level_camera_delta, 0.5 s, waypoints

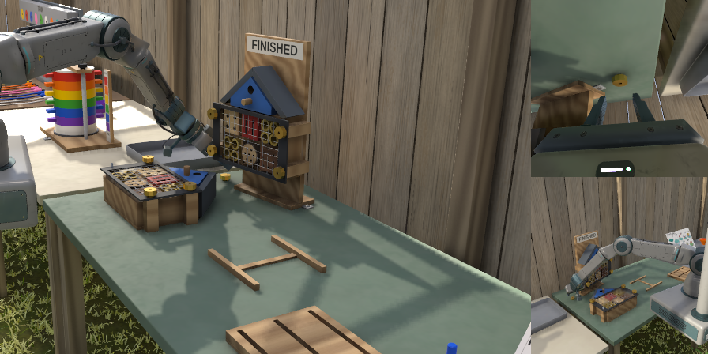R -98 544 1850, 68 70 22, -33 1 95, 47. Base. Camera 597, 1 30 95, 100 -3 0

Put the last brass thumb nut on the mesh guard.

R500535504501500500500 B500500500
